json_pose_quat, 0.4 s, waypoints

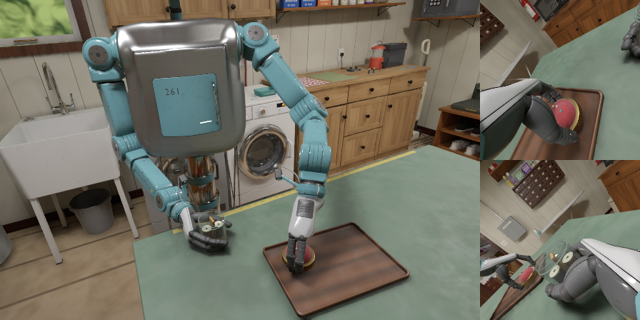R 464 56 31, 34 93 -12, 93 -35 -12, 41, tips 16 19 123, 21 82 127, 5 67 125. L 570 215 28, 0 0 -100, -88 48 0, 66, tips 15 -7 125, 24 -88 125, 6 -89 125. Camera 1017 32 511, -89 12 -44, 17 98 -6
{"right": {"position": [0.464, 0.056, 0.031], "rotation": [0.413, -0.638, -0.392, -0.519], "gripper": 0.041, "thumb": [0.016, 0.019, 0.123], "index": [0.021, 0.082, 0.127], "middle": [0.005, 0.067, 0.125]}, "left": {"position": [0.570, 0.215, 0.028], "rotation": [0.001, 0.511, -0.860, 0.000], "gripper": 0.066, "thumb": [0.015, -0.007, 0.125], "index": [0.024, -0.088, 0.125], "middle": [0.006, -0.089, 0.125]}}

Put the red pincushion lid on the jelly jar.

{"right": {"position": [0.464, 0.056, 0.030], "rotation": [0.414, -0.639, -0.391, -0.517], "gripper": 0.025, "thumb": [0.017, 0.042, 0.119], "index": [0.022, 0.078, 0.128], "middle": [0.005, 0.048, 0.117]}, "left": {"position": [0.545, 0.174, 0.071], "rotation": [0.000, 0.620, -0.785, 0.000], "gripper": 0.051, "thumb": [0.017, -0.043, 0.118], "index": [0.022, -0.067, 0.123], "middle": [0.006, -0.072, 0.122]}}
